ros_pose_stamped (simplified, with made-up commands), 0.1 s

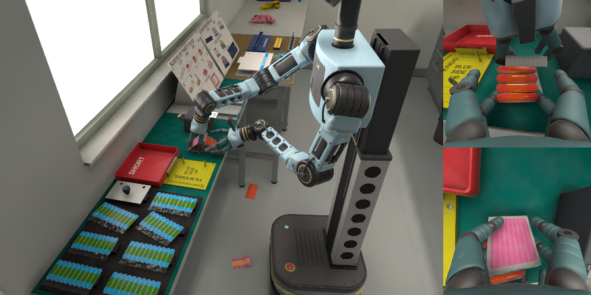R 570 -77 833, 27 -20 -94, -3 -98 20, 41, tips 19 -29 131, 19 28 131, -19 28 131, -19 -28 131. L 494 -49 835, 92 -5 -39, -6 -100 -2, 112, tips 19 66 131, 19 -66 131, -19 -32 132, -19 33 132. Base. Camera 335 1083 1675, 9 -79 -60, -100 -8 -3
right_pose: {position: {x: 0.5702, y: -0.0768, z: 0.8327}, orientation: {x: 0.986, y: 0.000, z: 0.137, w: 0.099}}
right_gripper: {position: 0.0406}
right_thumb: {thumb_x: 0.0186, thumb_y: -0.0286, thumb_z: 0.1314}
right_index: {index_x: 0.0186, index_y: 0.0282, index_z: 0.1308}
right_middle: {middle_x: -0.0186, middle_y: 0.0284, middle_z: 0.1313}
right_ring: {ring_x: -0.0186, ring_y: -0.0278, ring_z: 0.1310}
left_pose: {position: {x: 0.4935, y: -0.0493, z: 0.8350}, orientation: {x: 0.833, y: -0.033, z: 0.552, w: 0.007}}
left_gripper: {position: 0.1117}
left_thumb: {thumb_x: 0.0186, thumb_y: 0.0661, thumb_z: 0.1311}
left_index: {index_x: 0.0186, index_y: -0.0664, index_z: 0.1313}
left_middle: {middle_x: -0.0186, middle_y: -0.0317, middle_z: 0.1319}
left_ring: {ring_x: -0.0186, ring_y: 0.0332, ring_z: 0.1317}
base: {forward: 0.0000, left: 0.0000, turn_left: 0.000}

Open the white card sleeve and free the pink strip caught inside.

right_pose: {position: {x: 0.5707, y: -0.0769, z: 0.8330}, orientation: {x: 0.986, y: -0.002, z: 0.133, w: 0.096}}
right_gripper: {position: 0.0422}
right_thumb: {thumb_x: 0.0176, thumb_y: -0.0296, thumb_z: 0.1304}
right_index: {index_x: 0.0186, index_y: 0.0283, index_z: 0.1307}
right_middle: {middle_x: -0.0186, middle_y: 0.0193, middle_z: 0.1300}
right_ring: {ring_x: -0.0186, ring_y: -0.0226, ring_z: 0.1304}
left_pose: {position: {x: 0.4925, y: -0.0490, z: 0.8337}, orientation: {x: 0.833, y: -0.033, z: 0.552, w: 0.008}}
left_thumb: {thumb_x: 0.0186, thumb_y: 0.0658, thumb_z: 0.1318}
left_index: {index_x: 0.0186, index_y: -0.0663, index_z: 0.1313}
left_middle: {middle_x: -0.0186, middle_y: -0.0196, middle_z: 0.1301}
left_ring: {ring_x: -0.0186, ring_y: 0.0214, ring_z: 0.1297}
base: {forward: 0.0000, left: -0.0001, turn_left: 0.000}
